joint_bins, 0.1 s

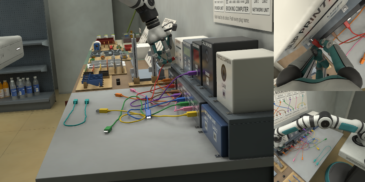R joints -39 67 47 -18 53 -124, 716 443 131, 34 -5 -94, -93 12 -35, 30, tips 0 28 100, 13 -5 149, 12 16 147, -12 17 146, -11 -3 147. Torso joints 710. Base. Camera 515 -1166 379, 3 97 -23, 100 -5 -7

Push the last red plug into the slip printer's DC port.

128 127 130 127 126 128 48 128 128 128 128 128 128 128 128 128 128 128 128 128 128 128 128 128 128 128
